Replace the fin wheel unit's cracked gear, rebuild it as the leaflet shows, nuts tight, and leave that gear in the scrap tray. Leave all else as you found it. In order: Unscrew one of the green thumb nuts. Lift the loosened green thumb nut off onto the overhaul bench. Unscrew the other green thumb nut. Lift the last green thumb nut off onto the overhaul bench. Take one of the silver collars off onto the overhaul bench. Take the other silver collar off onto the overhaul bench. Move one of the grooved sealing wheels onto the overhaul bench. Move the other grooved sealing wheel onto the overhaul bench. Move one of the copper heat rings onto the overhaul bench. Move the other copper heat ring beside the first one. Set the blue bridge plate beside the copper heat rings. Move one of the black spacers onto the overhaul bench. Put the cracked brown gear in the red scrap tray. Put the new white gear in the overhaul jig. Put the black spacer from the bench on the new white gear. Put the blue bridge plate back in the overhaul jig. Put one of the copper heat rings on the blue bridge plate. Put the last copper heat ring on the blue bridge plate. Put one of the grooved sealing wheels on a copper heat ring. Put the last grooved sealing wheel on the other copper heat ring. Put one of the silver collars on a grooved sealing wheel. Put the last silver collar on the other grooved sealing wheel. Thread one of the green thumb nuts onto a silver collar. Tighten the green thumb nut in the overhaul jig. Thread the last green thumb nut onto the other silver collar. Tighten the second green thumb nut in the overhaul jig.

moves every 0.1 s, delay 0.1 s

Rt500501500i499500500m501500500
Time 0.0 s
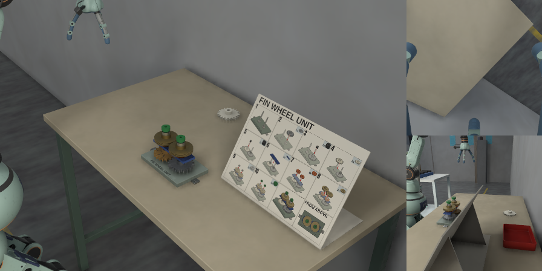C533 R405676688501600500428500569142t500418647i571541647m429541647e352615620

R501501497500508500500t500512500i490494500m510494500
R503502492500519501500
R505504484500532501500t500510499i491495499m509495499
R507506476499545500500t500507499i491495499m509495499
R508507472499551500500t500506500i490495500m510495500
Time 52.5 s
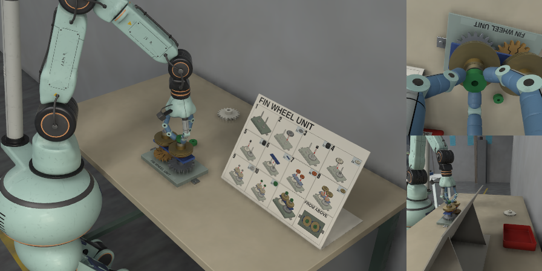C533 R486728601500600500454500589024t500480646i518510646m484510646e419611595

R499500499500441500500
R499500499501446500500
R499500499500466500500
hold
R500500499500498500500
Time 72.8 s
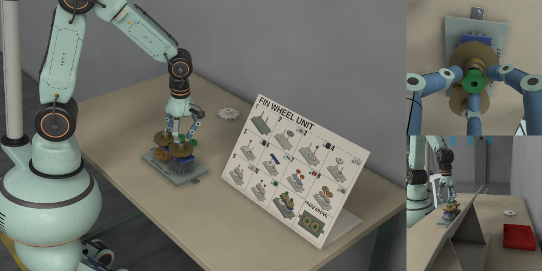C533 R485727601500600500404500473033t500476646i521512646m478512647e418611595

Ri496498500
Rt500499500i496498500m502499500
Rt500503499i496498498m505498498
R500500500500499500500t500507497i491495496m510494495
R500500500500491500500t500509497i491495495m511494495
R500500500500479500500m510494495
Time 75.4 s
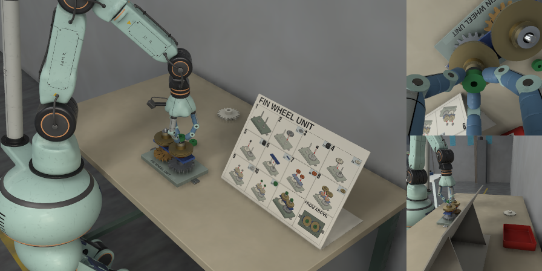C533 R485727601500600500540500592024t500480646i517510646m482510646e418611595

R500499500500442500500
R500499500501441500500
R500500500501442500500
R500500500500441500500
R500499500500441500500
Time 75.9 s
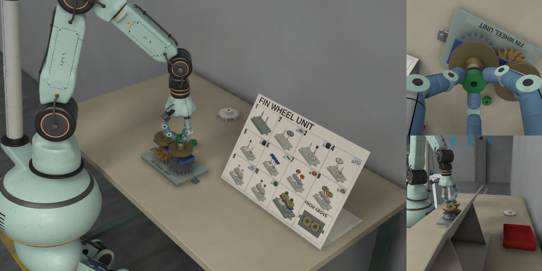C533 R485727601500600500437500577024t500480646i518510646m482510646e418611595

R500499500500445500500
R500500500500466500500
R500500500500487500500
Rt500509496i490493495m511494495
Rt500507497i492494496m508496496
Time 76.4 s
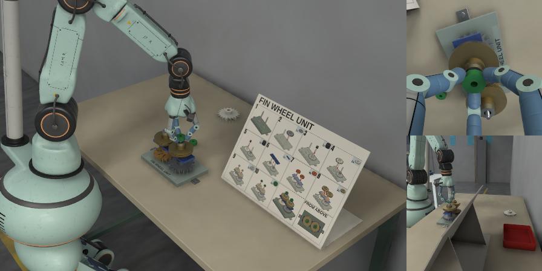C533 R485727601500600500401500513024t500480646i518510646m482510646e418611595

Rt500505498i494496497m506497497
R500500500500502500500t500502499i498498499m502499499
R500500500500505500500t500499500i501500500m499500500
R500500500500515500500t500497500i503501500m498501500
R500500500500528500500t500495500i504502500m496502500
R500500500500542500500t500494500i505504500m495503500
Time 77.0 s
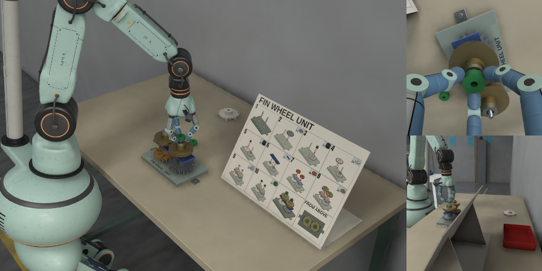C533 R485727601500600500403500524029t500477646i520510646m481511646e418611595

R500500500500553500500t500496500i503503500m496502500
R500500500500557500500
R500500500499558500500
R500500500499558500500
R500500500500558500500
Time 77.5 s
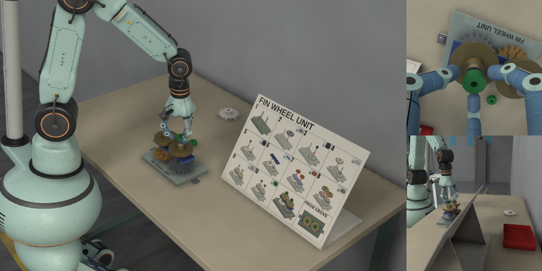C533 R485727601500600500463500593039t500472646i524514646m476513646e418611595

R500500500500558500500
R500500500500559500500
R500500500500558500500
R500500500500557500500
R500500500500558500500
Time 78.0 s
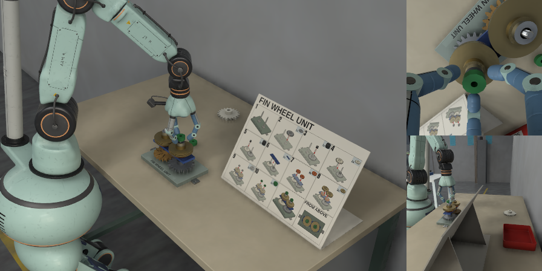C533 R485727601500600500565500576039t500472646i524514646m476513646e418611595

R500500500500554500500
R500500500500534500500
R500500500500512500500
hold
hold
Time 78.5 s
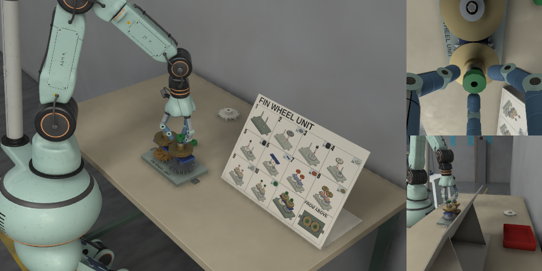C533 R485727601500600500599500512039t500472646i524514646m476513646e418611595

Rt500504500i496498500m504498500
hold
R500500500500500501500t500504500i496498500m504498500
Rt500504500i496498500m504498500
Rt500504500i496498500m504498500
Rt500504500i496498500m504498500
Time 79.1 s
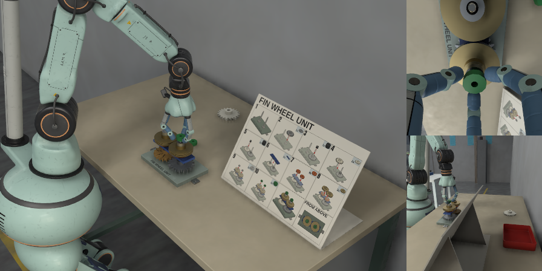C533 R485727601499600500599501513029t500477646i519511646m480511646e418611595

Rt500501500i499499500m501500500
R500500500500499500500t500504498i494496497m506497497
R500500500500491500500t500508496i489493494m511494494
R500500500500480500500t500510495i486492492m514492492
R500499500500466500500i487492493m513493493
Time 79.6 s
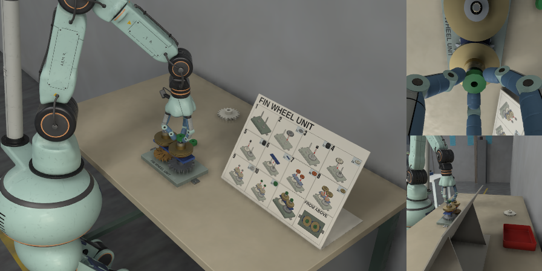C533 R485727601499600500598501522024t500480646i517510646m482510646e418611595

R500499500500455500500t500509496
R500499500501449500500
R500499500501449500500
R500499500501449500500m513494494
R500499500500449500500
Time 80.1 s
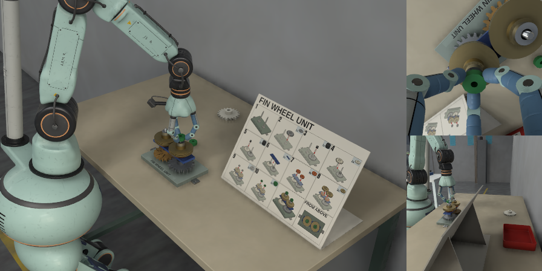C533 R485727601499600500547500588024t500480646i517510646m482509646e418611595

R500498500500449499500
R500498500501449500500
R500498500501449500500
R500498500500449500500
R500498500500449500500
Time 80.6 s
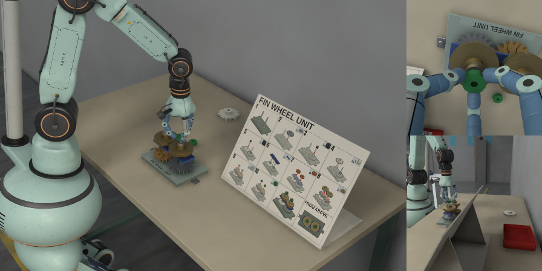C533 R485727601500600500455500589024t500480646i517510646m482510646e418611595

R500498500501449500500
R500500500501449500500
R500500500500452500500
R500497500500470500500
R499494500500491500500
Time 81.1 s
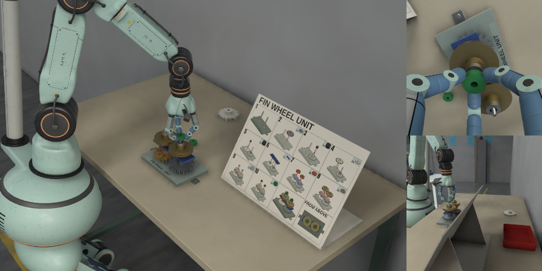C533 R486726601500600500402500520024t500480646i517510646m483510646e418611595

R499492501500510500500
R500491505500523500500
R501494514500536500500
R502499523500546500500
R506505533499550500500
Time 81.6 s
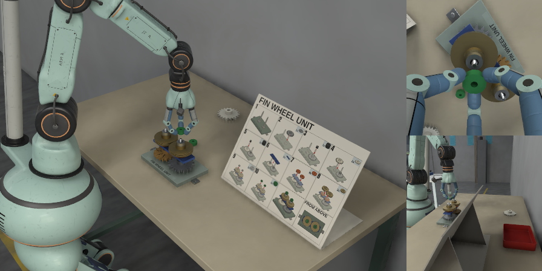C533 R486723605500600500417500555024t500480646i517510646m483510646e416610595

R512510538499550500500
R520515536500551500500
R527520530501551500500
R532524521501550500500
R535527513500550500500
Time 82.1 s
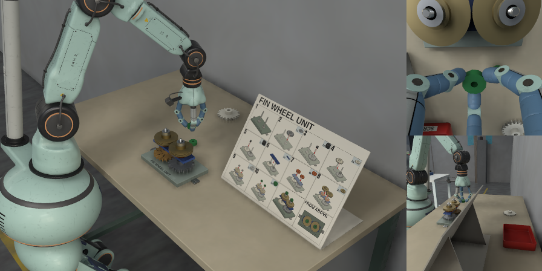C533 R496730622499600500495500600024t500480646i517510646m483510646e428615601

R533531505500550499500
R529535501500549499500
R520536499500541499500
R512536499500531499500
R505530499500517499500
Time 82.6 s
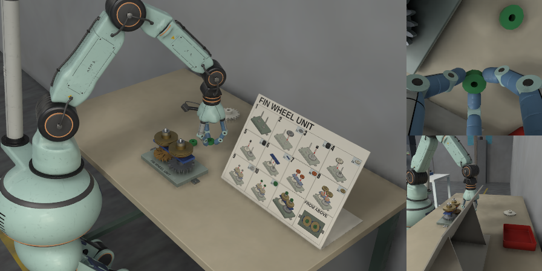C533 R510748625499600500572501570024t500480646i517510646m483510646e448627607

R501524499
R499517500i487494494m512492494
R499511500500500500500
R500505500
hold
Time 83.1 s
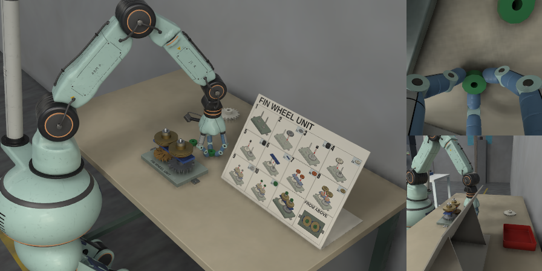C533 R511758625500600500578500562024t500480646i517510646m482509646e454633609

hold
Rt500505498i493497497m506496497
R500502500500499500500t500501500i499500500m501500500
Rt500498500i502501500m498501500
R500500500500500500500t500496500i503502500m496502500
R500491500t500493500i506503500m494503500
R499479500t500493500i506503500m494504500
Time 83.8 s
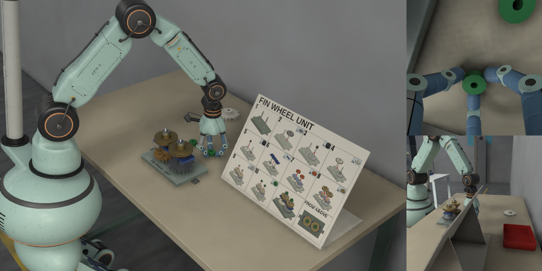C533 R511758625500600500578500563030t500477646i520512646m480511646e454633609

R496464499t500496500m497503500
R491454498
R480451496t500500501m500501501
R467455493
R457461491
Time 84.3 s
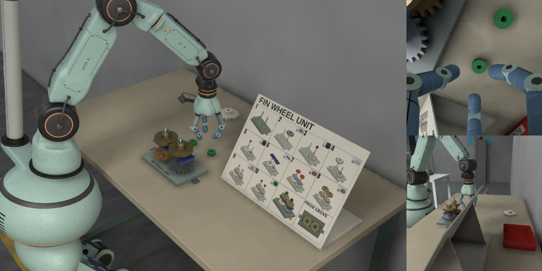C533 R505737623500600500578500563041t500471646i525514646m475515646e442623605

R452468490
R451476490
R452481490
R459487491
R469493493
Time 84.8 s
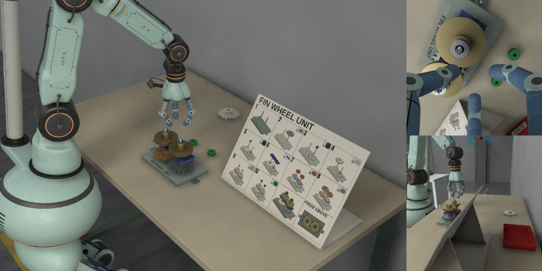C533 R479722618501600500578499563041t500471647i525514646m475515647e414610597

R482501497
R492506499
R498505500
R500502500
hold
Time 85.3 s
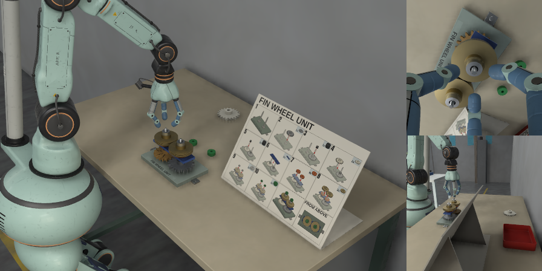C533 R473723617500600500578500563041t500471647i525514646m475515647e407609594

hold
R500512500t500506500i497498501m505497500
R500523500
R500522500t500506500i496498501m505497500
R500515500t500506500i495497500m505497500
R500508499t500506500i495497500m505497500
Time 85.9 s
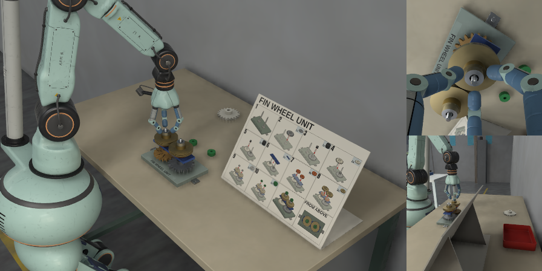C533 R473731617500600500578500563031t500478647i522513647m480512647e413610596

Rt500506500i494497500m505497500
R500500500t500501499i495497499m505496499
Rt500503498i497498498m503497498
Rt500507497i493496496m507495496
Rt500510496i490494495m511493494
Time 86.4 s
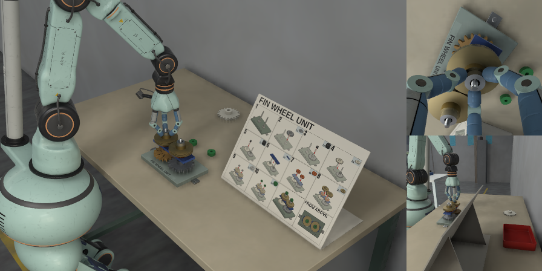C533 R473732617500600500578500563023t500481647i518510647m483510648e413610597

Rt500510496i489494495m512493494
hold
Rt500507497i493496496m509495496
R500499500
R500495500
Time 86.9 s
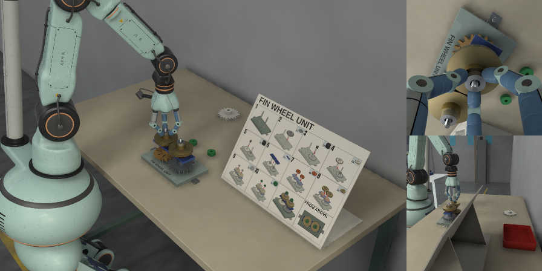C533 R472732616500600500578500563021t500483647i517510646m484509647e413610597

R501490501
R501482501
R499478502
R495484512
R490495525
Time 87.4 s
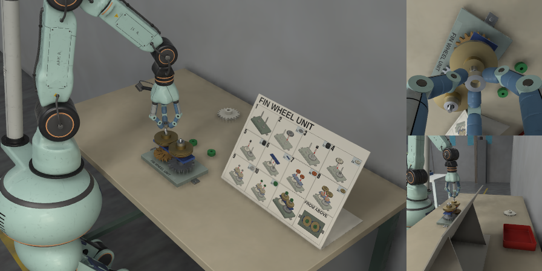C533 R472724617500600500578500563021t500483647i517510646m484510647e409609595

R483506540
R479513550
R478523551
R480534547t500508497i491494496m510494495
R485546537t500509496i489494495m511494494
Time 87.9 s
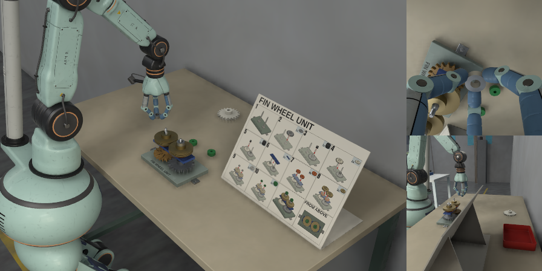C533 R463731640500600499578500563021t500483647i517510646m484510647e412610599

R489553525m512493494
R494551513
R497544504
R499531500
R500519499
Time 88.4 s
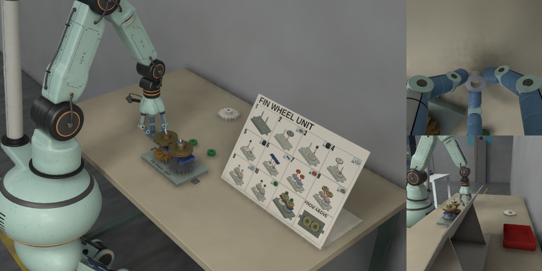C533 R459756650500600500578501563021t500483646i517510646m484510646e427619616

R500509499t500507497i490495496m510494495
Rt500506497i492496497m508495496
Rt500507497i490495496m509494496
Rt500508497i489494496
Rt500506498i491495497m508495497
Rt500502499i497498499m503498499
Rt500499500i501501500m499501500
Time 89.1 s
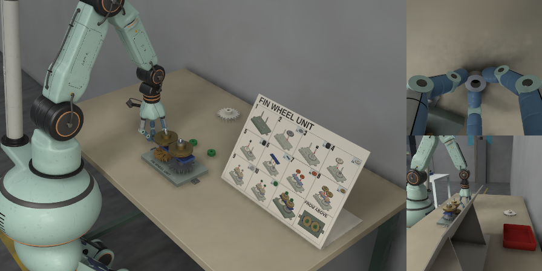C533 R459759650500600500578500563021t500483646i517510646m484510646e430621618

Rt500497500i503502500m497502500
R500501500t500495500i505503500m496503500
R500492500t500490500i507505500m493504500
R500479499t500490500i508505500m492504500
R502461497t500495500i502501500m496502500
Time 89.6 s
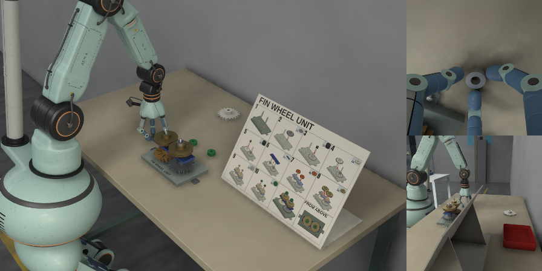C533 R459754650500600500578500563038t500473646i524514646m478514646e427619616

R505450492t500499500
R511447481t500501500
R517452469
R523460460
R526468455
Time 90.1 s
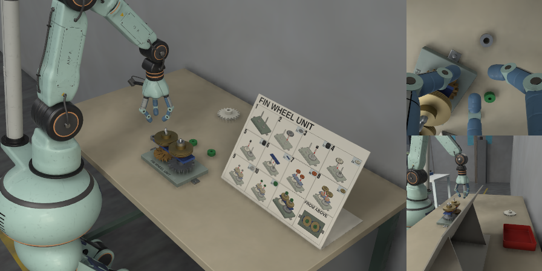C533 R464731640500600501578499563039t500472646i524514646m476514646e415611601

R528476451
R528482448
R529489447
R529495448
R524503456
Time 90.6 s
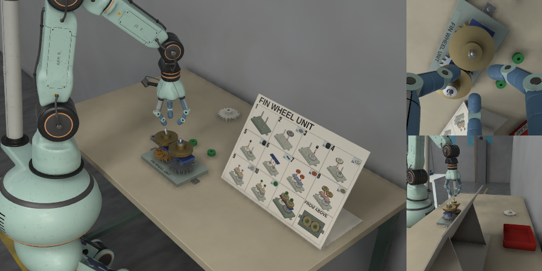C533 R479720613500600501578500563039t500473646i524514646m476514646e410609595

R518509466
R510513480
R504515492
R501509498
hold
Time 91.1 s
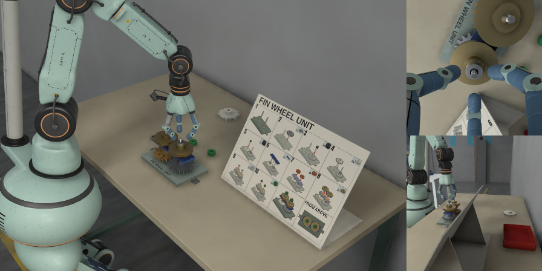C533 R485726601500600500578500563039t500473646i524514646m476514646e417611595

hold
hold
R499509500t500504500i496498500m503498500
R499516500500501500500
R500516500t500504500
R500511500t500504500i496498500m503498500
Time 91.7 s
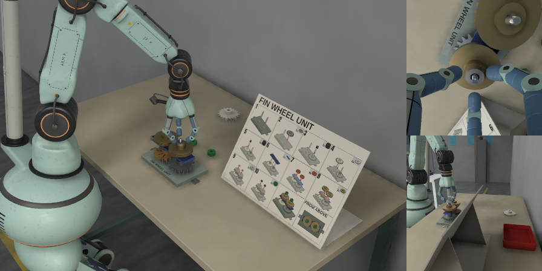C533 R485729601500600500578500562034t500475646i522512646m478513646e419611595

R500506500t500504500
Rt500504500i496498500m503498500
R500500500t500504500i496498500m503498500
Rt500504500m503498500
Rt500499500i500499500m501499500
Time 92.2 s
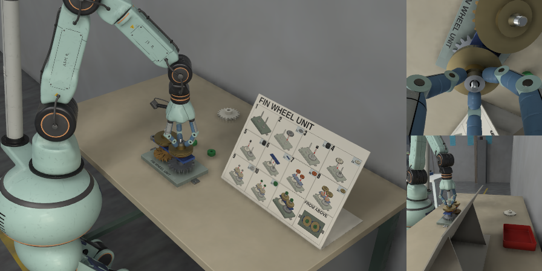C533 R485732601500600500578500562024t500481647i517510647m482511646e421612596

Rt500503499i496497498m503498499
Rt500506497i492495496m507495496
Rt500509496i488494494m510494495
Ri489494495m510494495
R500499500
R500496500
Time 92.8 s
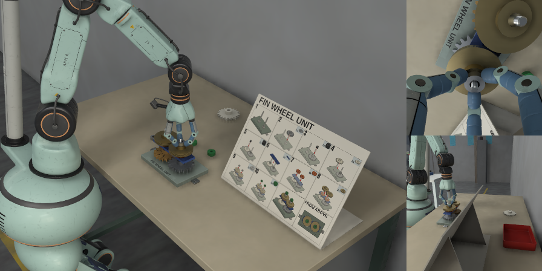C533 R485732601500600500578500562021t500482646i516509646m483510646e421612596

R500491500i490495495
R500483500
R500479499
R497483493
R495492484
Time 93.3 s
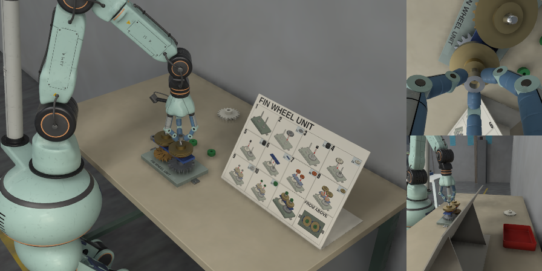C533 R485726600500600500578500562021t500482646i516509646m483510646e417611595

R493501469
R493508456
R502516452
R514524453
R526531460
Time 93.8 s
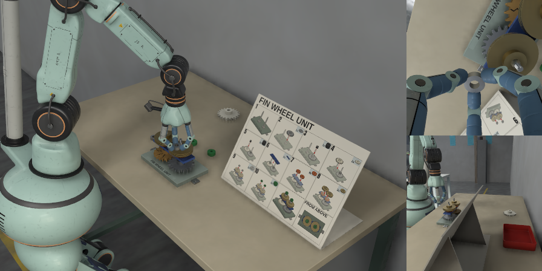C533 R483727583500600500578500562021t500482646i516509646m483510646e417610593

R533536468
R532542478
R526545487
R515542494
R506537498
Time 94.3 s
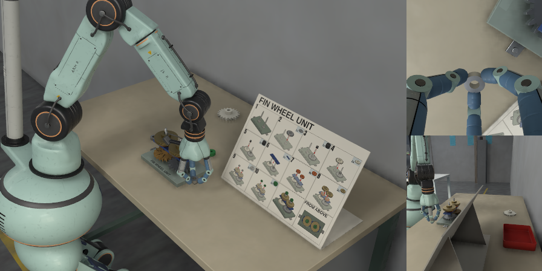C533 R498749567499600500578501562021t500482646i516509646m483510646e446623585

R501526501
R500516501
R500508500
hold
hold
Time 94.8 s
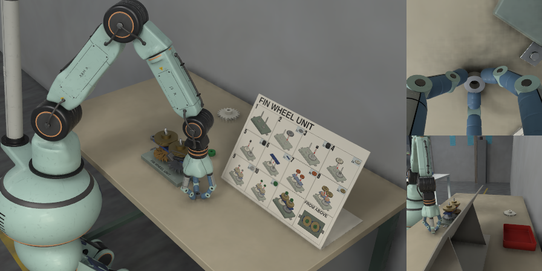C533 R499759567500600500578500562021t500483646i516509646m483510646e451626584

Rt500503499i495497498m505497498
R500503500500499500500t500499500i500499500m500499500
Rt500498500i502501500m498501500
R500501500t500496500i504502500m496502500
R500493500500501500500t500489500i509506500m491505500
R499480501t500487501i510507501m489506501
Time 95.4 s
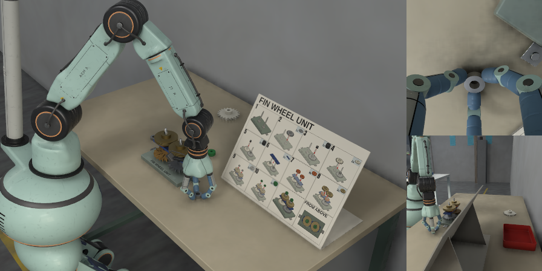C533 R499759567500600500578500563025t500481646i518510646m481511645e451626584

R496464503t500492501i507504501m494504501
R491453505i503502501m498501501
R481452512
R470456520
R464464528
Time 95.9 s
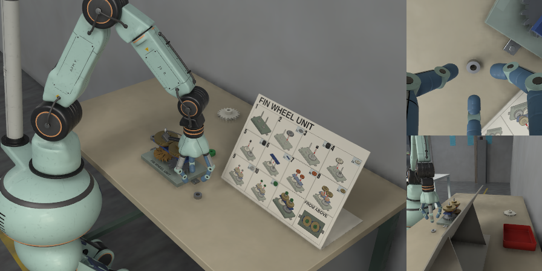C533 R495740570501600499578500562046t500469647i527515647m473515647e435617588

R463472534
R466478542
R470483548
R477489554
R485494556
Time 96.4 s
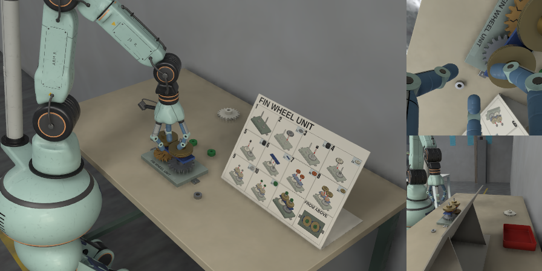C533 R476725590501600499578500562045t500469647i527515647m473515647e408609594

R493497552
R498501544
R500505532
R501509520
R501512510501500501500
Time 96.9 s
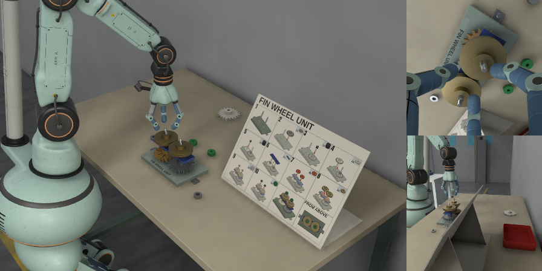C533 R472724614501600499578500562045t500469647i527515647m473515647e407608594

R501514504
R501510500
hold
hold
hold
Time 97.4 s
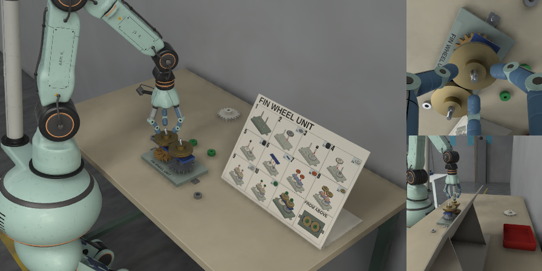C533 R473729617500600500578501562045t500469647i527515647m473515647e411609596

R499508501t500505500i495497500m505498500
R499515501
R500515500t500505500i495497500m505498500
R500511500t500505500i495497500m505497500
Rt500505500i495497500m505497500
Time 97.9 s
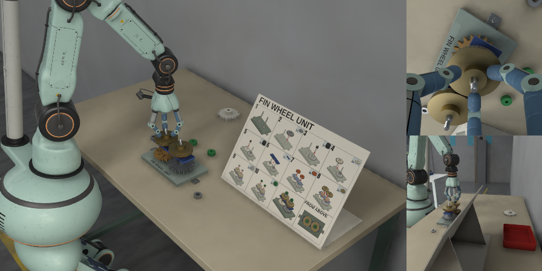C533 R472733617499600500578501562036t500474647i522513647m478513647e414610597

Rt500505500i495497500m502499500
R500501500t500503498i496498498m504497498
Rt500509496i488493494m512493494
Rt500515493i481489489m520488489
Rt500517492i480488488m521488488
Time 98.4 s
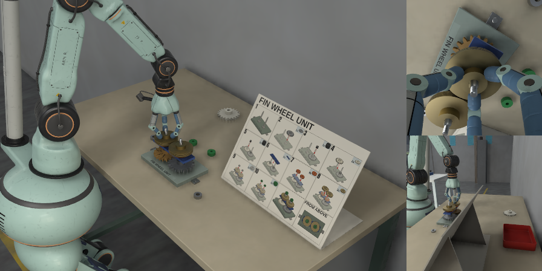C533 R472735617500600500578500562030t500477647i519511647m480512647e415610597

Rm520488489
R500499500t500516493i481489489
R500496500
R500490500t500514494i483490491m518488491
R500478500t500516493i481490489m520487489
R500467500
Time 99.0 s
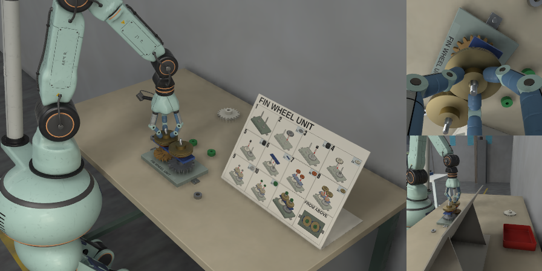C533 R472733617500600500578501562028t500478646i518510646m481512646e414610597

R499465501
R496470503m520487489
R488482512500499500500
R478495521
R468508530500500500500
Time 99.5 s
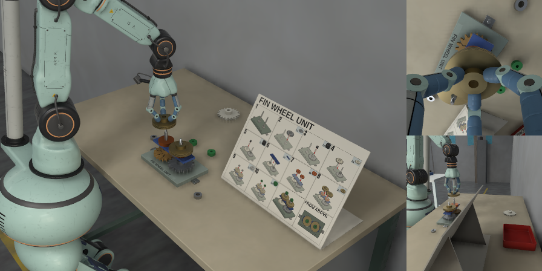C533 R470719619500600500578500562028t500478646i518511646m480512646e403608593

R463517535
R462523536
R462527535
R462531535
R463533534
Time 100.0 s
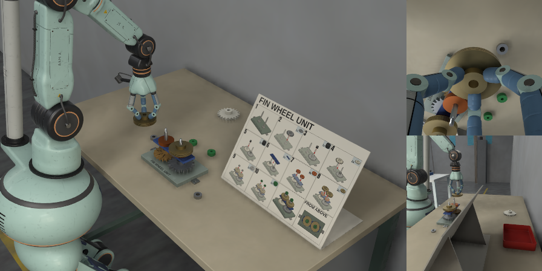C533 R449731639501600499578500562028t500478646i518511646m480512646e407609595

R466535531
R469537528
R477535521
R485531514
R492524507
